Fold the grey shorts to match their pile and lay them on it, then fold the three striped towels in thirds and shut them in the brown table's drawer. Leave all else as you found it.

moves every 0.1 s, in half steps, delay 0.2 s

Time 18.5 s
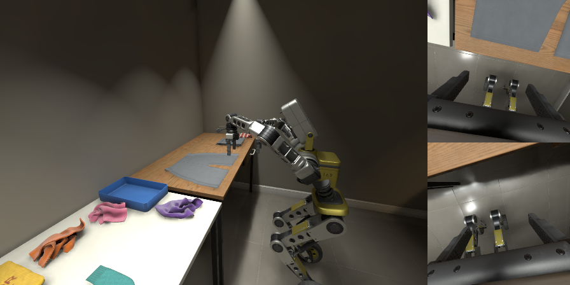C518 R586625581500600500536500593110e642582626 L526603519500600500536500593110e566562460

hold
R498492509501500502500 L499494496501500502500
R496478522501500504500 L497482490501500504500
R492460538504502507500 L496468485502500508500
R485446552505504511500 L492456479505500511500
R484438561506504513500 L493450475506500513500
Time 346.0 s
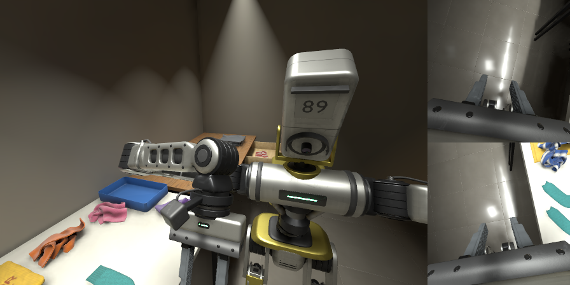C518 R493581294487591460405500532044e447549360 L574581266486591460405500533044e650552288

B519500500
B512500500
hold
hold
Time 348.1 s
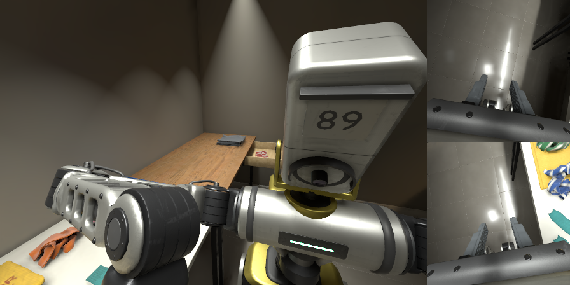C518 R479581252486591460405500532044e432549319 L559581224486591460406500533044e636552246

B562500499
B566500500
B568500500
B570500500
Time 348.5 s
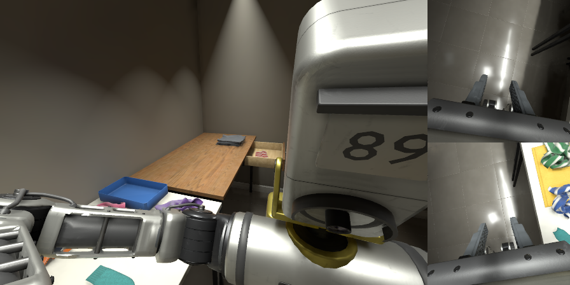C518 R470581226486591460405500533044e423549293 L550581198486591460406500533044e627552220

B571500500
B572500500
B572500500
B572500500
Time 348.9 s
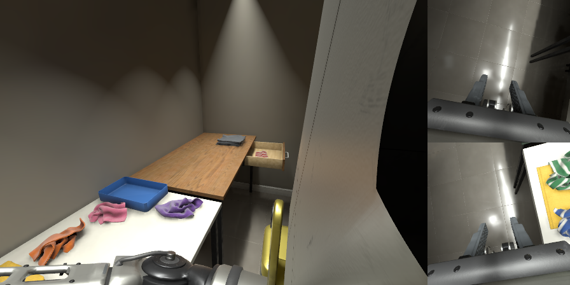C518 R461581200486591460405500533044e416549271 L541581172486591460406500533044e619552198

B571500500
B569500499
B567500499
B564500500
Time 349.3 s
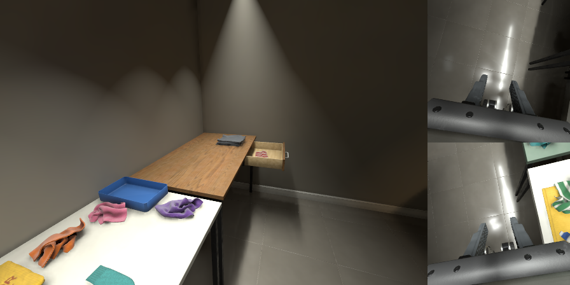C518 R449581167486591460405500533044e403549234 L529581139486591460406500533044e606552160

B561500500
B557500500
B553500500
B549500500
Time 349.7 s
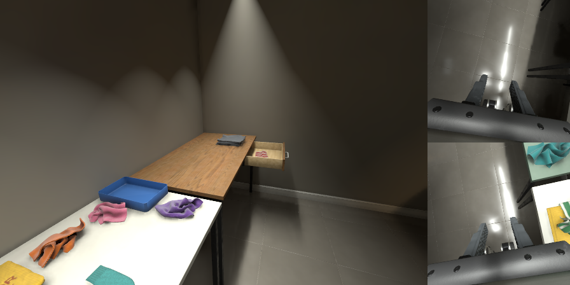C518 R441581144486591460405500533044e396549214 L521581116486591460406500533044e599552141

B544500500
B538500500
B532500500
B527500500
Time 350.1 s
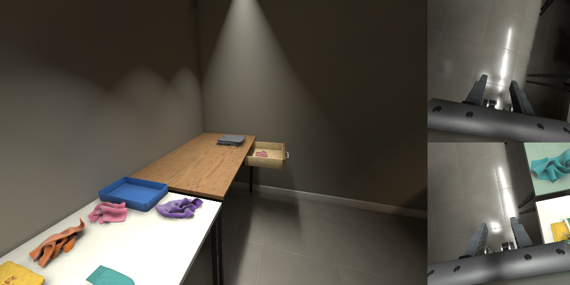C518 R434581124486591460405500533044e389549193 L514581096486591461406500533044e592552120

B521500500
B515500500
B508500500
B503500499
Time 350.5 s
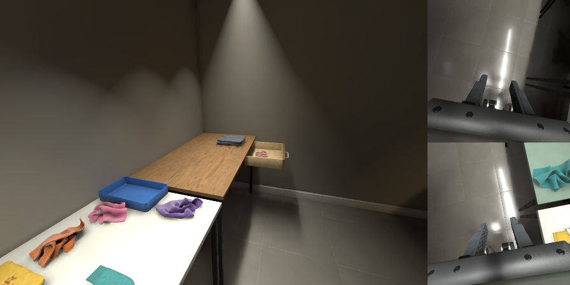C518 R430581114486591460405500533044e385549182 L511581086486591461406500533044e588552108

B501500495
B501500489
B503500482
B504500475
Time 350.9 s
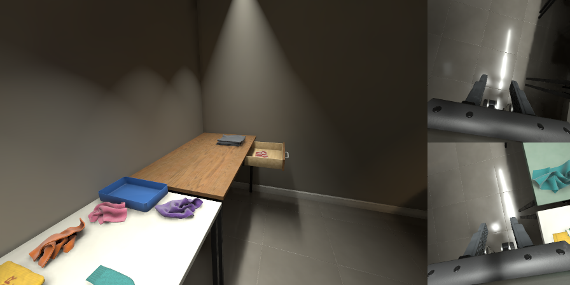C518 R429581114486591460406500534044e384549182 L508581084485591461406500535044e585552105

B506500469
R498500501 L498500501 B506500463
B507499457
B508499451
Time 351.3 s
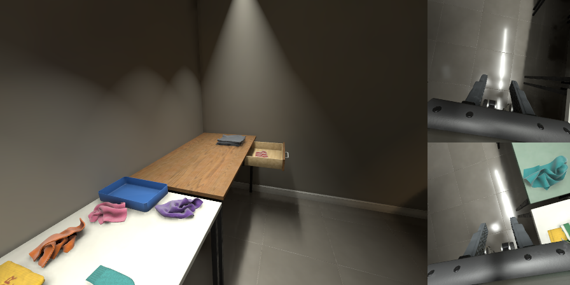C518 R422581118483591461409500541044e382549188 L499581083482591462409500542044e579552099

L498500501 B509500446
R500500500 B510500441
R501500502 B511499437
B511499432
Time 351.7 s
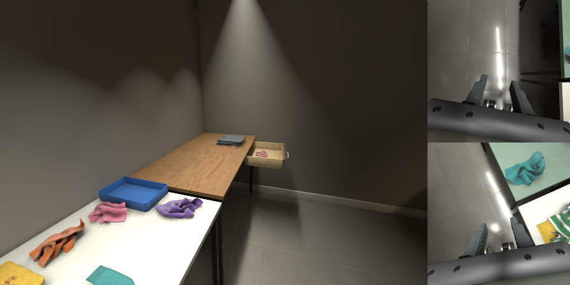C518 R409581129477591465416500555044e381549203 L479581082477591465417500555044e562552086

L498500501 B511499428
B512499425
B513499423
B513499421
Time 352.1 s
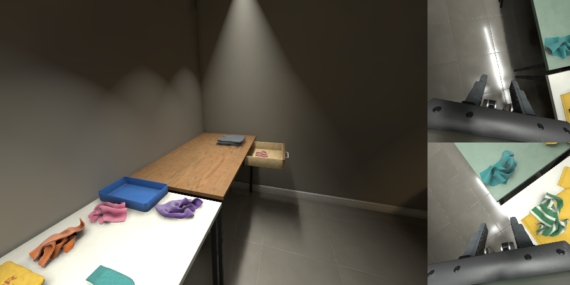C518 R394581146470591470430500571044e382549224 L453581085470591471430500572044e535552072

B513499419
B513499417
B513499416
B514499416
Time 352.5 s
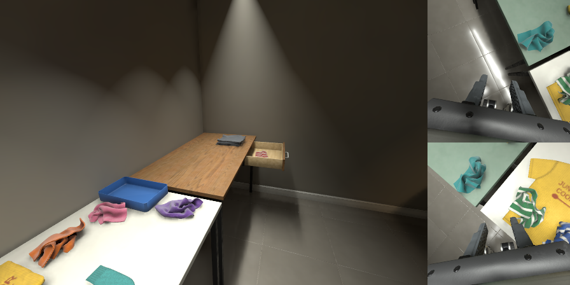C518 R381581173463591480452500588044e392549254 L421581098463591480453500588044e492552062

B514499417
B513499418
B513499419
B513499421
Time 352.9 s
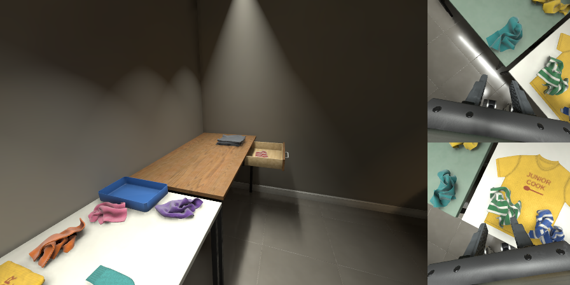C518 R376581196459591488473500596044e403549270 L398581114460591489473500596044e464552063

B512499424
B512499427
B511500430
B511500434
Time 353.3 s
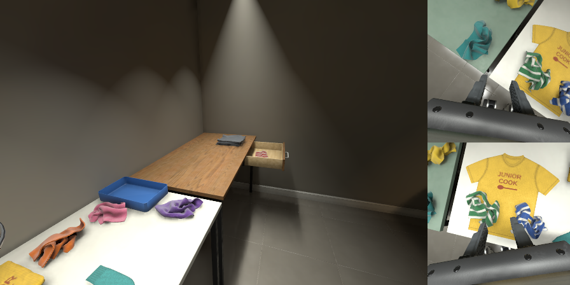C518 R378581225458591500499500600044e426549291 L378581140458591500500500600044e423552075

B510499438
B509499443
B508500448
B508500453
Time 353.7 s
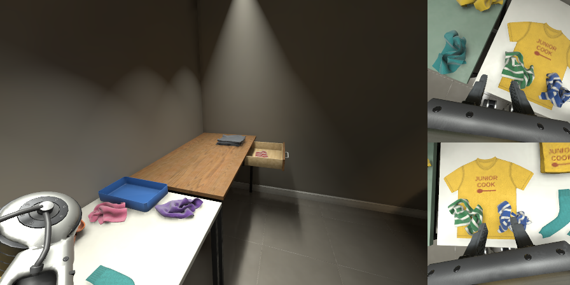C518 R383581243458591507517500599044e439549298 L368581159459591507517500599044e404552085

R499500498 B507500459
L500500500 B506500465
B505500471
R499500498 B504500477
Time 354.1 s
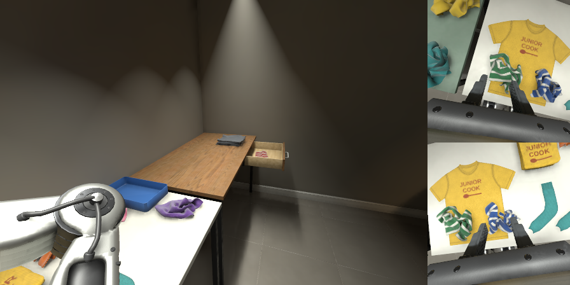C518 R389581256460591512530500595044e453549303 L362581175460591513530500595044e388552098

L499500498 B502500484
R498500499 B501500491
hold
L499500498
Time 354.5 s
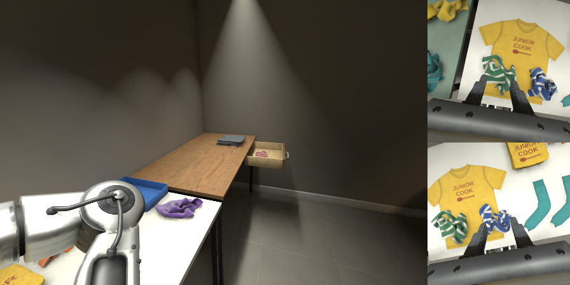C518 R392581262461591515536500593044e460549305 L361581183461591515536500593044e380552105

hold
hold
hold
R493512496498500494500 L496512501498500494500
R487526491495500489500 L492526502495500489500
